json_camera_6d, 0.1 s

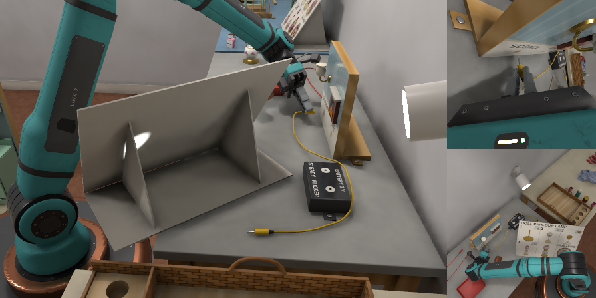R 237 -113 1049, 34 88 -34, -4 -34 -94, 11. Camera 515, 0 -84 -54
{"arm": {"position": [0.237, -0.113, 1.049], "rotation": [0.938, -0.338, 0.080, -0.045, -0.344, -0.938], "gripper": 0.011}}

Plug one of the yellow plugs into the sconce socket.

{"arm": {"position": [0.248, -0.112, 1.049], "rotation": [0.937, -0.342, 0.078, -0.047, -0.344, -0.938], "gripper": 0.000}}
